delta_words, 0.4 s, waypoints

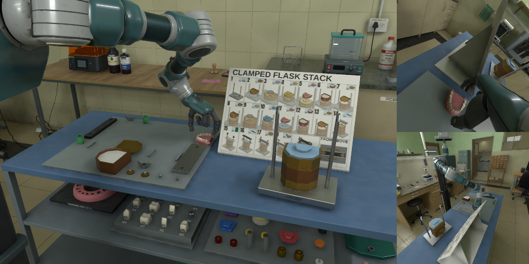R 7 490 1105, 0 100 0, 96 0 -28, 68, tips 15 5 125, 24 88 125, 6 89 125, -10 40 66, -22 39 60. Base. Camera 1397, -1 41 91, 100 2 0

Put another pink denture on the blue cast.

R right 1 down 34 near 1 tipleft 1 open 1t500500500i500500500m500500500r500500500l500500500 B500500500
